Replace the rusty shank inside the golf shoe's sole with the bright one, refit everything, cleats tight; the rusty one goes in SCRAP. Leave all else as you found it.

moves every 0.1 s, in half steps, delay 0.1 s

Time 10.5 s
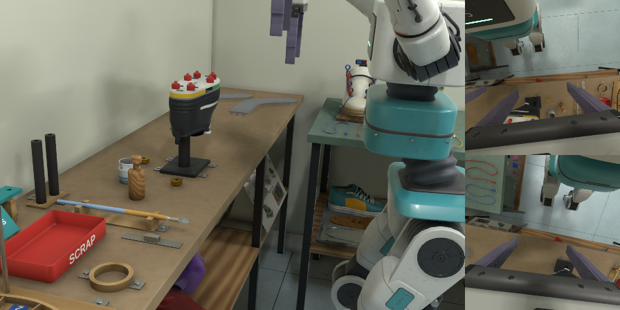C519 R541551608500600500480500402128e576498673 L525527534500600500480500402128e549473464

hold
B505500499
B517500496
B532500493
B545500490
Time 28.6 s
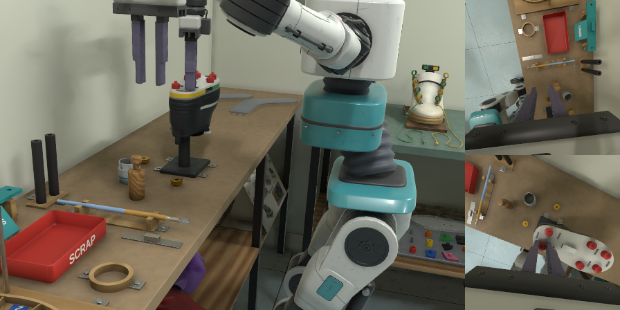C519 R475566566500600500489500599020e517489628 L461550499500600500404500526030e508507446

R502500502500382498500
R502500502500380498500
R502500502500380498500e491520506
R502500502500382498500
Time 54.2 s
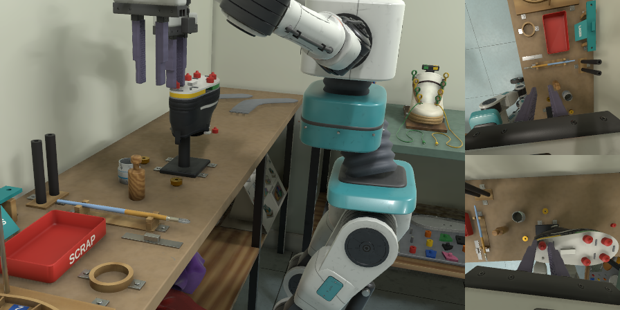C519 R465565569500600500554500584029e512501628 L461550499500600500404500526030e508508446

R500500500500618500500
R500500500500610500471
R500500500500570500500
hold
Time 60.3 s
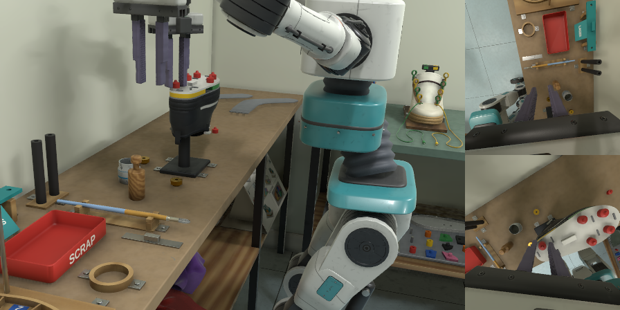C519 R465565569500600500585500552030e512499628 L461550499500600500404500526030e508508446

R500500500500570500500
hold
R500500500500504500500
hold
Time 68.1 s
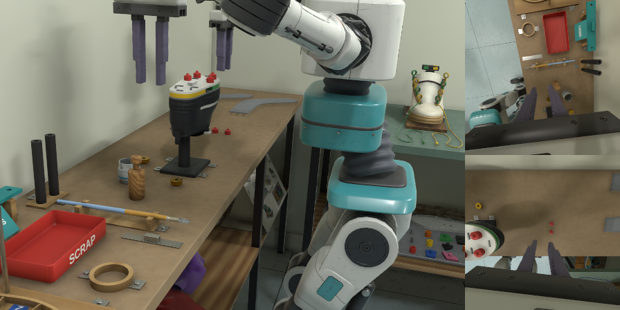C519 R492564646500600500548500588030e553511692 L461550500500600500404500526030e508508446

R446458387500588500500
R442482378500580500500
R441498376500574500500
R442504378500572500500e430472401
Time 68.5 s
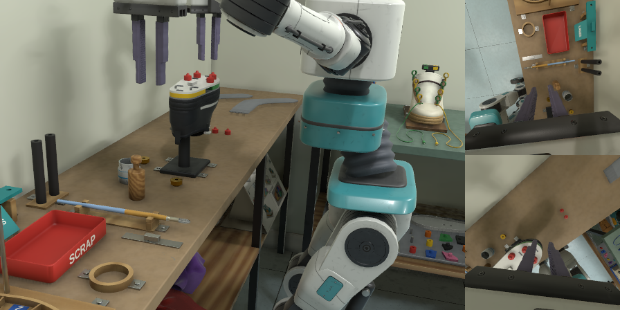C519 R480556621500600501591499542030e534501676 L461550500500600500404500526030e508508446

R449510393500566502500
R461514419498552502500
R475514452498534502500
R490508482498516502500
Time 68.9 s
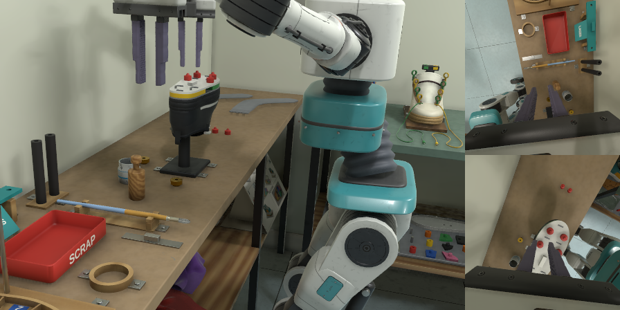C519 R471558600501600501600499500030e521497656 L461550499500600500404500526030e508508446

R497504497
hold
hold
hold
R500526502
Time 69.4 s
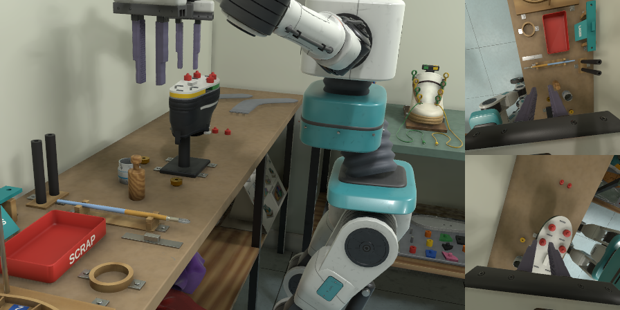C519 R470559598500600500600500496030e520497654 L461550500500600500404500526030e508508446

R500550502500500500471
R500538502
R500512500
hold
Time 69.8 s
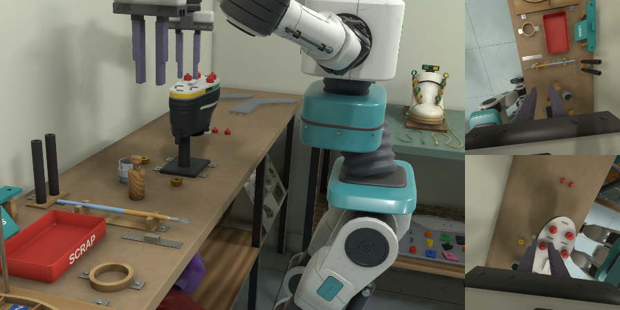C519 R470566599500600500600500496030e520500655 L461550500500600500404500526030e508508446

hold
hold
R498500500500492500500
R498500500500450500500
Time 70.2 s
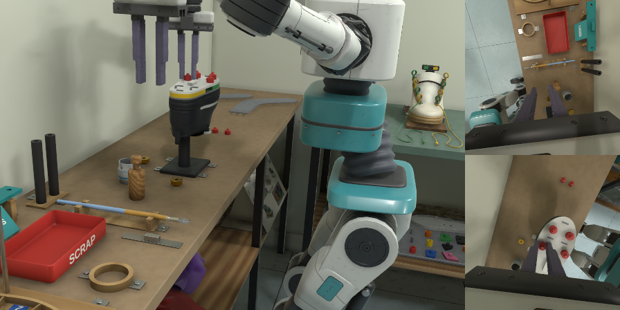C519 R470566599500600500600500496020e520500655 L461550499500600500404500526030e508508446

R498500500500406500500
R498500500500384500500
R500500500500382500500
R500500500500382500500
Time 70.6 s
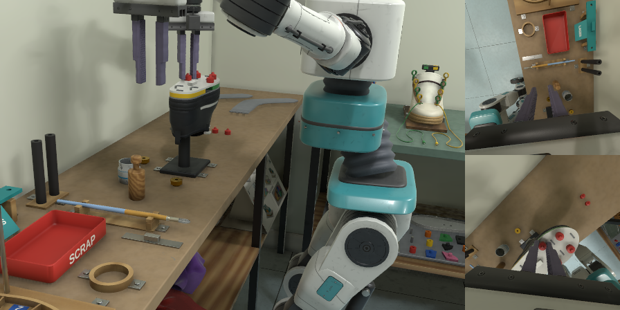C519 R470566599500600500585500552020e519503656 L461550500500600500404500526030e508508446

R500500500500380500500
R500500502500380500500
R500500502500380500500
R500500502502380500500
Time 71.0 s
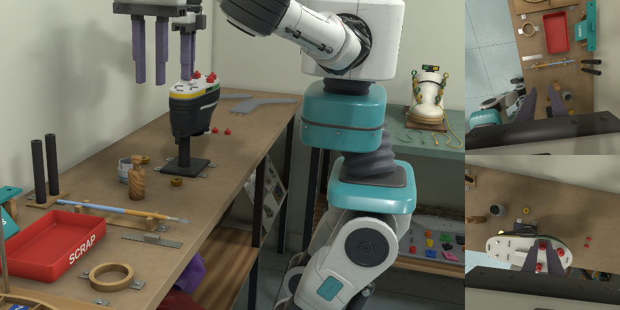C519 R470566598500600500512500599020e517507656 L461550499500600500404500526030e508508446

R500500502502382500500e498506498
R500500502502382500500
R500500502502380500500
R501500504500380500500
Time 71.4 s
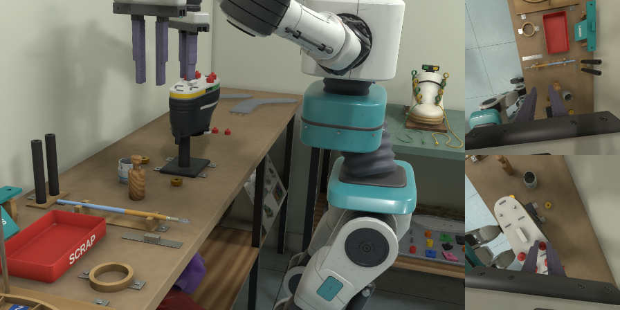C519 R470566598500600500430500572020e517509656 L461550499500600500404500526030e508508446

R501500504500380500500
R499500504502380500500
R499500504502380500500
R499500504500382500500
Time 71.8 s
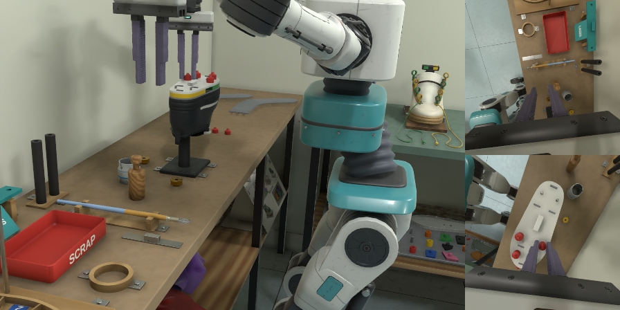C519 R470566598500600500401500490020e516512656 L461550499500600500404500526030e508508446

R498500502500382500500
R498500502500380502500
R497500503500380502500e500500500
R497500503500382502500e504482501
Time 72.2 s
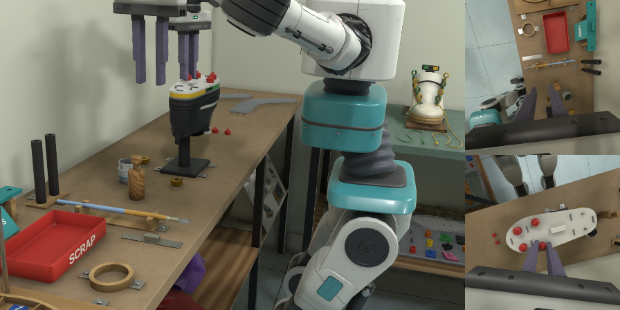C519 R470566598500600500446500416020e515515656 L461550499500600500404500526030e508508446

R497500503500390502510
R497500503500430500500
R497500503500474500500
R498500500
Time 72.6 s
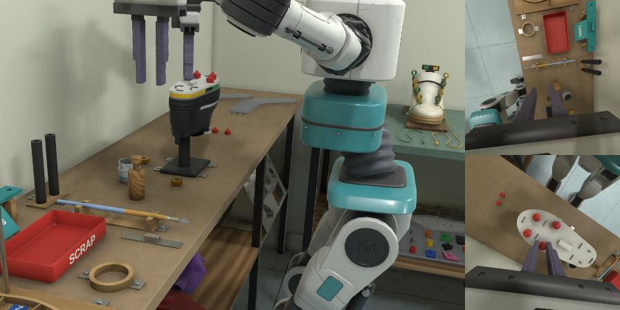C519 R470565599500600500517500401026e515513656 L461550499500600500404500526030e508508446

R502500498500508502500
R502500498500550502500
R500500500500596500500
R500500500500616500500e504484501
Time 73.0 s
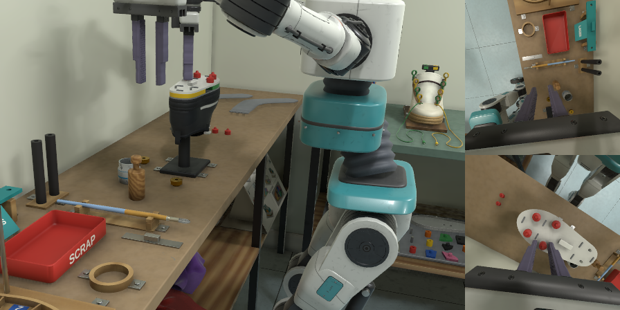C519 R470566599500600500504500400030e516513656 L461550499500600500404500526030e508508446

R500500500500620500500
R500500500500620500500
R500500500500620500500
R500500500500618500500
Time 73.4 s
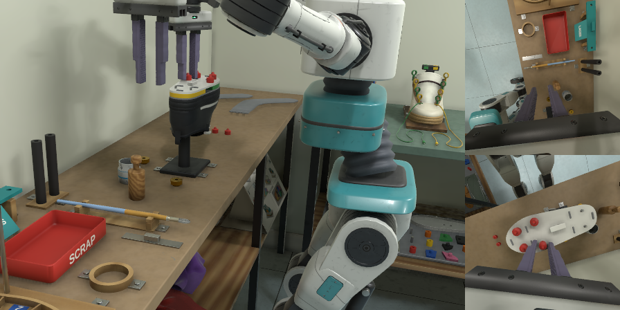C519 R470566599500600500425500434030e516510656 L461550499500600500404500526030e508508446

R500500500500618500500
R500500500500620502500e506482501
R500500500500620502500
R500498500498620500500
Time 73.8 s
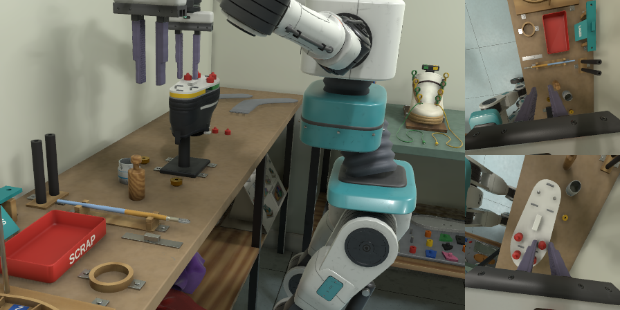C519 R470566599500600501402500518030e517507656 L461550500500600500404500526030e508508446

R500498500498620500500
R500500500500618500500
R500502500500618500500e507476496
R500500500500620500500
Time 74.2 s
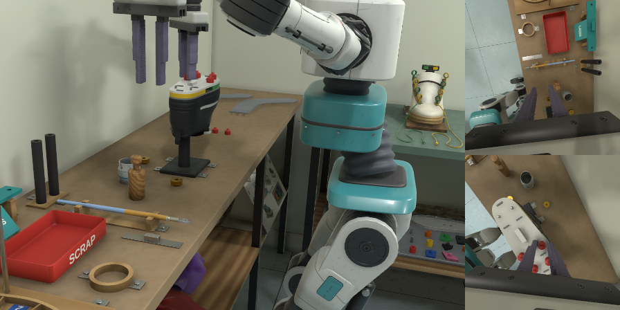C519 R470566599500600500452500588030e518504656 L461550500500600500404500526030e508508446

R500498500500620500500
R500500500500618500500
R500500500500618500500
R500500500500620500500
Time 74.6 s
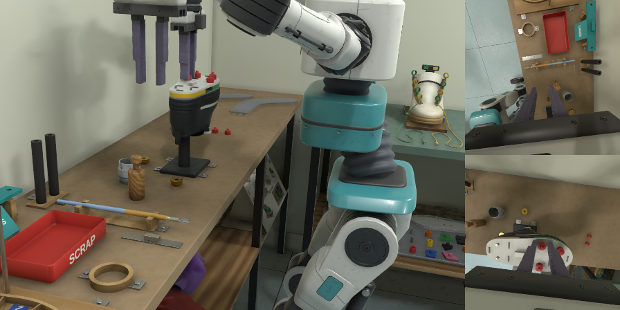C519 R470566599500600500539500592030e520500655 L461550500500600500404500526030e508508446

R500500498500620500500
R500500500502620500500
R500500500500610500500
R500500500500568500500
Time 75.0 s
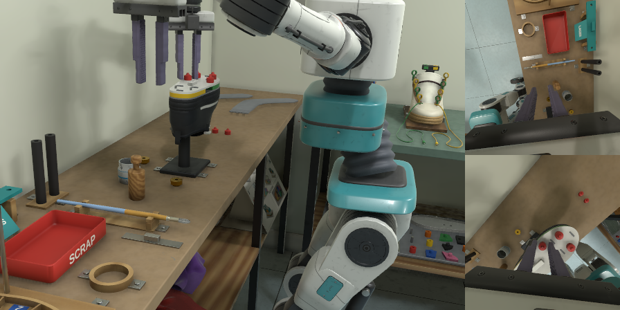C519 R470566599500600500596500527030e521495653 L461550500500600500404500526030e508508446

R500500502500526500500
hold
R500500500
R500500500500498500470
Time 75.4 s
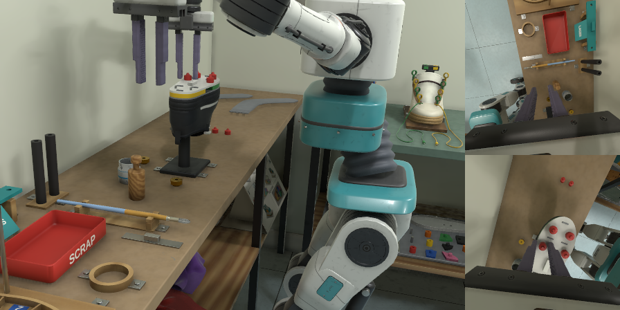C519 R470566599500600500600500495030e522494653 L461550500500600500404500526030e508508446

hold
R500500500
hold
hold
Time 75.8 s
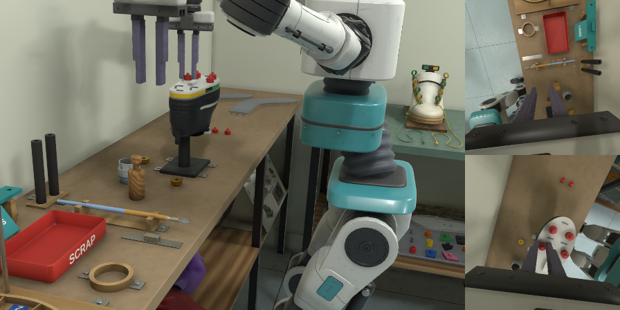C519 R470566599500600500600500496020e522494653 L461550500500600500404500526030e508508446

hold
R498500500500492500500
R498500500500450500500
R498500500500406500500
R500500500500386500500e495516505
